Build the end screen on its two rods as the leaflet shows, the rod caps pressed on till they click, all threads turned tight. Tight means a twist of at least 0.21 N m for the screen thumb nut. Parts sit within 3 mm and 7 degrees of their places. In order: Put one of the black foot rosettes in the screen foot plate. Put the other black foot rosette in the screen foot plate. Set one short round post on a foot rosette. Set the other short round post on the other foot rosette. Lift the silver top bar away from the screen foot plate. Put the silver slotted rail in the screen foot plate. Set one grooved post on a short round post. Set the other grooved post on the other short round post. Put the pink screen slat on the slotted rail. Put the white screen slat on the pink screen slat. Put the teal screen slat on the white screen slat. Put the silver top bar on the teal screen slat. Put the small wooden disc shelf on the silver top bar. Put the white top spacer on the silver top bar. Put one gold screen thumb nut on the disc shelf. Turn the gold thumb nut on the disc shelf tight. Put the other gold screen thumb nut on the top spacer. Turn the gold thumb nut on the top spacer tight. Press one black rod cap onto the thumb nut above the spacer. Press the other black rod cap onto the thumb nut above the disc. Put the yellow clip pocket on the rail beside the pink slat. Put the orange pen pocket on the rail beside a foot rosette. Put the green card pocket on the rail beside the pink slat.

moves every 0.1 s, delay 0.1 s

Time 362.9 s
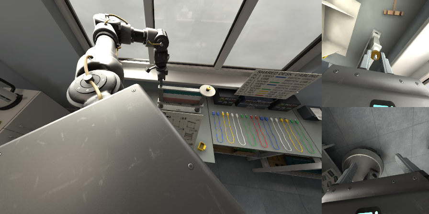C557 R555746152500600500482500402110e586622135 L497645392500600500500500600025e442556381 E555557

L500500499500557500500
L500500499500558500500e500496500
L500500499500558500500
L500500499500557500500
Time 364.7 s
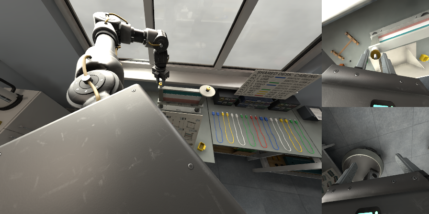C557 R555747151500600500482500402110e585622136 L497646392500600500576500435037e442555381 E555557

hold
L500496500
L500489500
L497486496499499501500
L490489487498497502500
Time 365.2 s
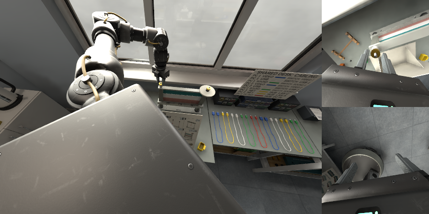C557 R555747151500600500482499402110e585622136 L497642392500600500576500435037e441554381 E555557

L481500480497496502500
L472515476496495503500
L464527477495493504500
L459533480494492504500
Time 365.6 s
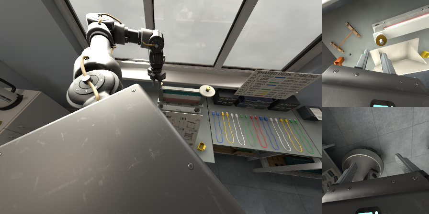C557 R555747152500600500482500402110e585622136 L486647383496600494581500441037e433556379 E555557

L458534483494492504500
L456535485494492504500
L456535486493492504500
L456534488493491504500
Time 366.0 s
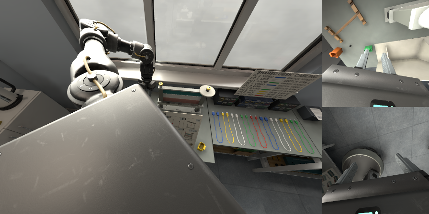C557 R555747151500600500482500402110e585622136 L469660377491599486586500450037e427559376 E555557

L456534490493491503500
L455535491492491503500
L456534492492491503500
L455534494493491503500
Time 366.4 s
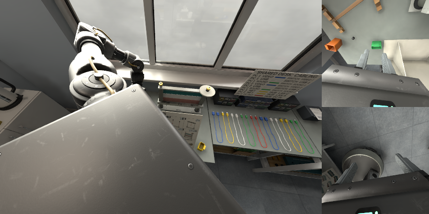C557 R555747151500600500482500402110e585622136 L448677372489595471593500463037e422563374 E555557

L455534496493491503500
L455533498493491502500
L456533501493491502500
L456534504493492502500
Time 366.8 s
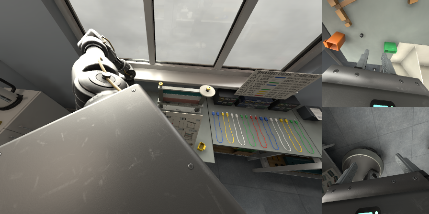C557 R555747152500600500482500402110e585622136 L431690371490592461597500474037e424568374 E555557

L462536504494493501500
L471537501495494501500
L482532497496495501500
L491523493498497501500
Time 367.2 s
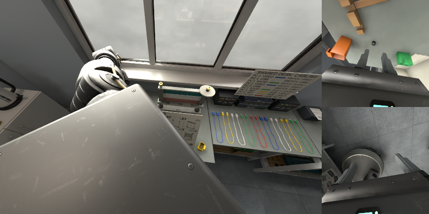C557 R555747151500600499482499402110e585622136 L417705372492587452599500484037e431584373 E555557

L496513494
L500505497500499500500
hold
hold
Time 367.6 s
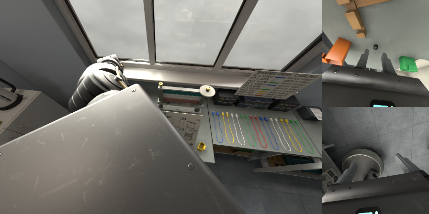C557 R555747152500600500482500402110e585622136 L415710370493586450599500487037e433592371 E555557

hold
hold
L499504498500500500497
L498509495500500500497
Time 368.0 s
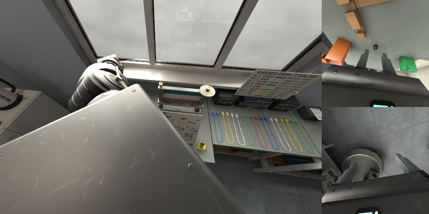C557 R555747151500600500482500402110e585622136 L416710370493586450599500487037e433592371 E555557

L498514492
L498516491
L498514492
L499511494
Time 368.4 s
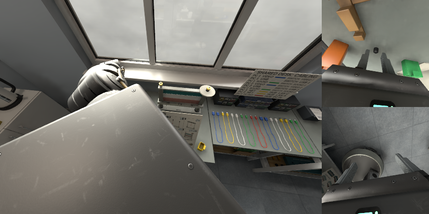C557 R555747151500600500482500402110e585622136 L415716367493586450599500487034e434597368 E555557

hold
hold
hold
L500500500
L500500500500500500466
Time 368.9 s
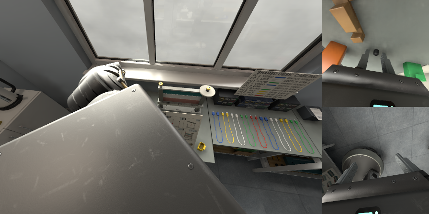C557 R555747151500600500482500402110e585622136 L414718366493586450599500487034e434600367 E555557

hold
hold
hold
hold
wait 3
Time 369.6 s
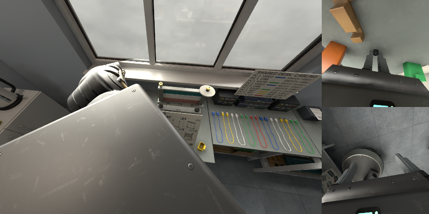C557 R555747151500600500482500402110e585622136 L414718366493586450599500487014e434600367 E555557

L500499500
L501494502
L503486504501499500500
L511476505500496500500
L519468507500492500500
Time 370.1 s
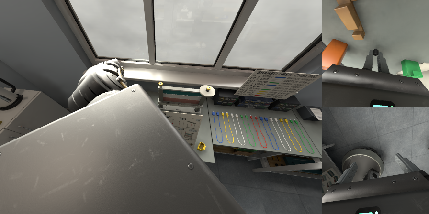C557 R555747151500600500482499402110e585622136 L415714367494587451599500488014e433596369 E555557

L527462509500490500500
L533458510500488500500
L536457510499487500500
L536457510499486500500
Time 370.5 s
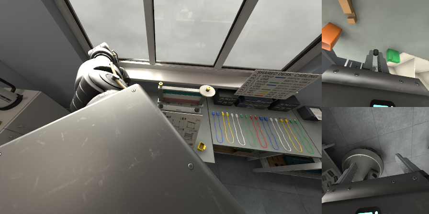C557 R555747151500600500482500402110e585622136 L427698371501587451600500503014e428580373 E555557

L537458510499485499500
L537458510499485499500
L537458511499485500500
L538459511499484500500
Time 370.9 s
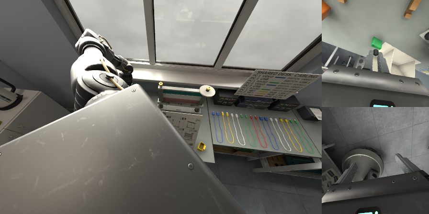C557 R555747151500600500482500402110e585622136 L443680375512587452597500524014e422568373 E555557

L539460511499484500500
L539460511500484500500
L539461512500485500500
L540461512499485499500
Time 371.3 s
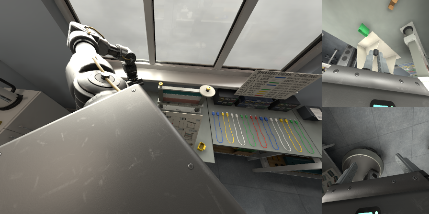C557 R555747151500600500482499402110e585622136 L459662380523587456589500546014e416561371 E555557

L541463513499485499500
L542464513500485500500
L542465513500486500500
L542465513500487500500
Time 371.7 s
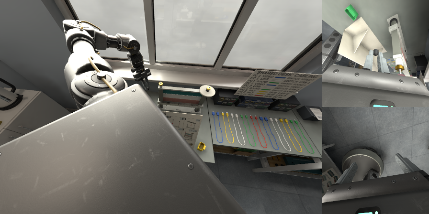C557 R555747151500600500482499402110e585622136 L477647385532587462577500564014e415558371 E555557

L541467512499488500500
L539471511499489499500
L533480510500491499500
L524491508500494500500
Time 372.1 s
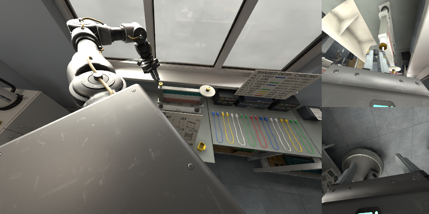C557 R555747152500600500482500402110e585622136 L495633390539587468563500577014e421557374 E555557

L513501504500497500500
L504507501
L500509500
L499508500
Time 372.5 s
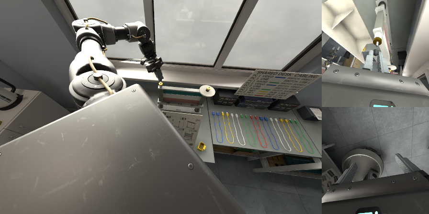C557 R555747151500600500482499402110e585622136 L498634391539587469561500579014e424558375 E555557

L500505500
L500502500
hold
hold
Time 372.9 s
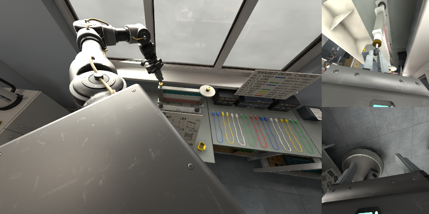C557 R555747151500600500482500402110e585622136 L498636391540586469561500579014e424559375 E555557

L499503500
L499506501
L500508501
L501507500
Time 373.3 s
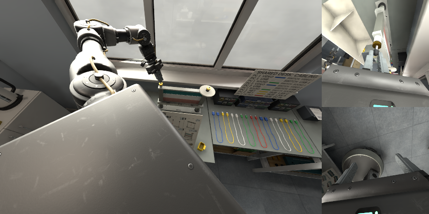C557 R555747152500600500482500402110e585622136 L498638392539587469561500579014e424559375 E555557

L500506500
L500505500
L500503500
hold
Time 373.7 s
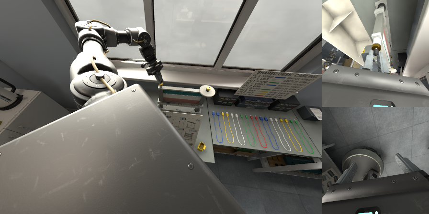C557 R555747152500600500482500402110e585622136 L498640392540586469561500579014e425560376 E555557

hold
L501505499
L501507499
L502509498
L503511498
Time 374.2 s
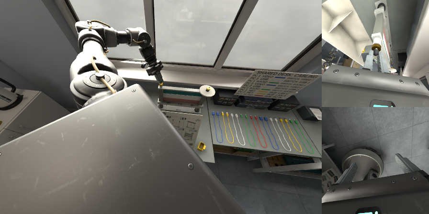C557 R555747152500600500482500402110e585622136 L498640392540586469561500579014e425560376 E555557

hold
hold
hold
hold
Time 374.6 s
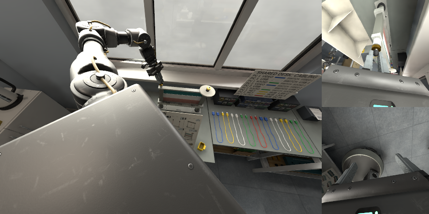C557 R555747152500600500482500402110e585622136 L499641392540586470561499579014e425560376 E555557

L501506499
L501503499
L500501500
L500498500
hold
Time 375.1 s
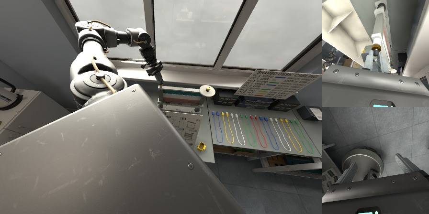C557 R555747152500600500482500402110e585622136 L498641392540586469561500579014e425560376 E555557

hold
L500498500500500500521
hold
hold
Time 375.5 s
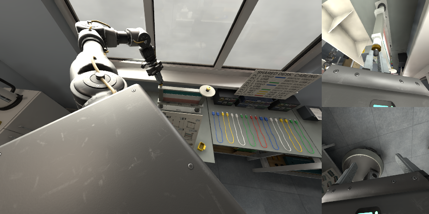C557 R555747151500600500482499402110e585622135 L498641391540586469561500579014e425560375 E555557

hold
hold
hold
L500499501
L498494502
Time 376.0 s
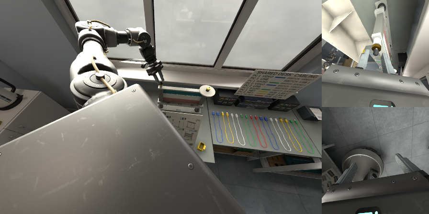C557 R555747152500600500482500402110e585622136 L498640392540587469561500579035e425560376 E555557

L497489501
L503488490501501501500
L514491477502502502500
L524495465502504503500
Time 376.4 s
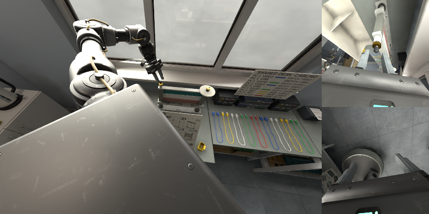C557 R555747151500600500482499402110e585622136 L498637391539587469562500579035e424559375 E555557

L530499457502505503500
L532501453503505504500
L531502452504505504500
L529503452504506504500
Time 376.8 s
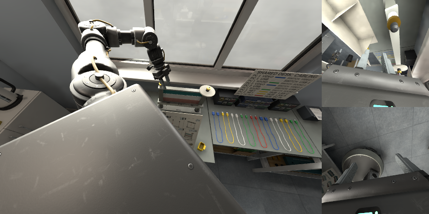C557 R555747152500600500482499402110e585622136 L510636374533590471566500575035e429560377 E555557

L528504451503506504500e538506511
L526505450503506504500
L524508450504506504500
L521513449505506504500
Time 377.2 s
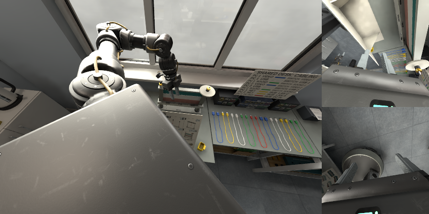C557 R555747151500600500482499402110e585622136 L522638350524594474573500568035e450565382 E555557

L517518450505506504500
L514524451504506504500e559518498
L512529453504506504500e563515493
L509533456505507504500e562516489
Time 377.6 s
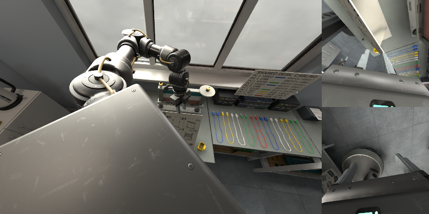C557 R555747152500600500482500402110e585622136 L529645332517596478578500562035e469570382 E555557

L507536458505507504500e562517483
L506540460505506503500e558521478
L505542462505506503500e552530472
L504544464505506503500
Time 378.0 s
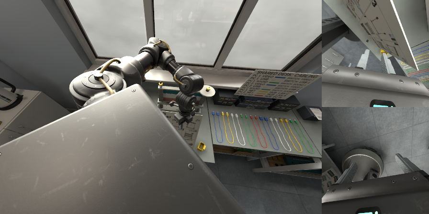C557 R555747152500600500482500402110e585622136 L532660314510598484584500555035e495578375 E555557

L503544467505506503500
L503547469505506503500
L503548472505505502500
L502550476505505502500
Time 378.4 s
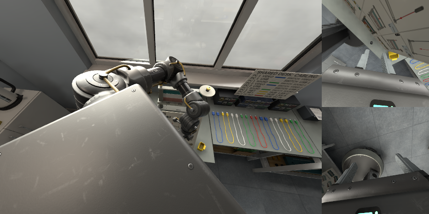C557 R555747152500600500482500402110e585622136 L534682298504600492589500546035e513598357 E555557

L501551480505505502500e511533467
L501549485504504501500e504530471
L501544491503504501500e496528476
L500533496502503501500
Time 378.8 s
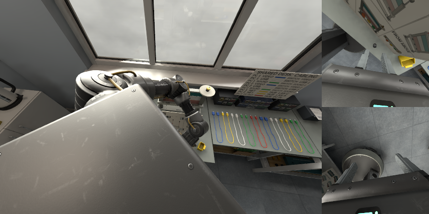C557 R555747152500600500482500402110e585622136 L534701290501600498591500541035e516609347 E555557

L500521499
L500510500501500500500
L500503500
hold
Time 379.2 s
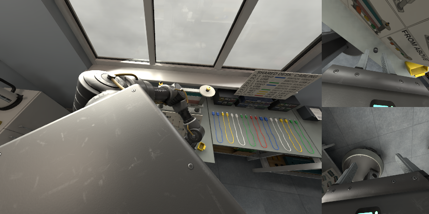C557 R555747151500600500482499402110e585622136 L534712289499600500592501538035e514615342 E555557

hold
L500504500
L500508500
L500513500
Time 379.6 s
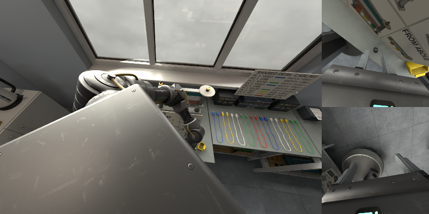C557 R555747152500600500482500402110e585622136 L534712289500600500592500538035e514615341 E555557

L500515500500500499500
L500514499
L500510500
L500506500
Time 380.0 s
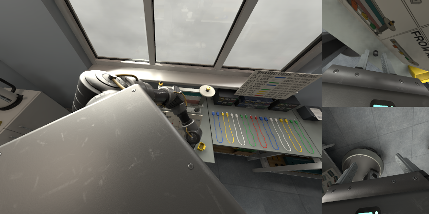C557 R555747152500600500482500402110e585622136 L534718289500600500592500538035e512618339 E555557

hold
hold
hold
L500499500500500500465
hold
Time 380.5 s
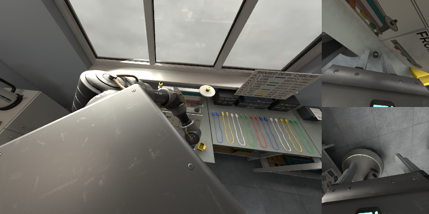C557 R555747152500600500482500402110e585622136 L534720289500600500592500538035e512619339 E555557

L500500500
hold
hold
hold
L500497500
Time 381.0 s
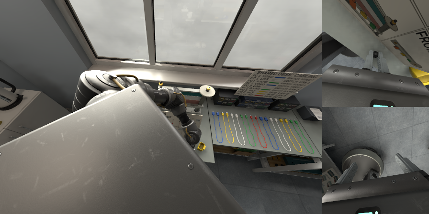C557 R555747152500600500482500402110e585622136 L534719289500600500592500538014e512619339 E555557

L500490501
L502479502500498500500
L503467505500495500500
L507458509500493501500e511478514
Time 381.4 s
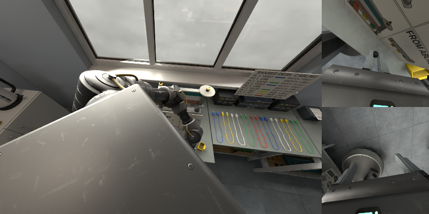C557 R555747152500600500482500402110e585622136 L535711290501600500591499541014e513615342 E555557

L512452513500491501500e516470516
L518451516500489501500e524459516
L522452518500489501500e529449515
L526455520500489501500e528444513
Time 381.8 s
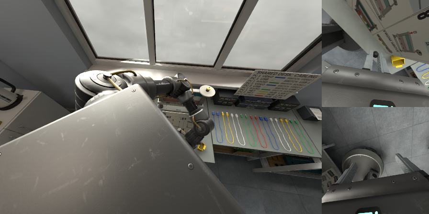C557 R555747152500600500482500402110e585622136 L541693295500600500585500553014e519605347 E555557

L529457522500488500500e521446512
L531459524500487500500
L530462526500488501500e508459510
L532464529500488500500e506458509
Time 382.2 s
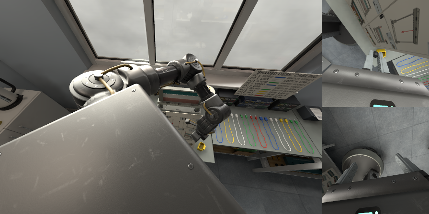C557 R555747152500600500482500402110e585622136 L553675305500600500574500567014e527583353 E555557

L532466531500487500500e502462509
L531467533500487500500
L528468536500487500500
L525470540500487500500
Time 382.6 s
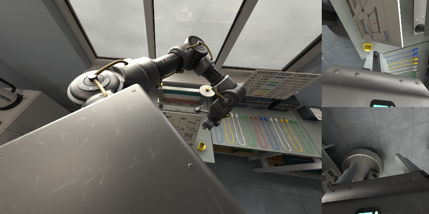C557 R555747152500600500482500402110e585622136 L566661318500600500561500579014e529567357 E555557

L522471543500487500500e496471507
L519473545501488499500e496468507
L516474547501488499500e493473507
L513475549500488500500
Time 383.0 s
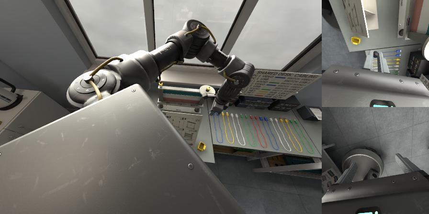C557 R555747152500600500482500402110e585622136 L576647339500600500543500590014e525553361 E555557

L510476550500488500500
L508479551500488500500e496482502
L506481552501489500500e498481500
L505481552501489500500
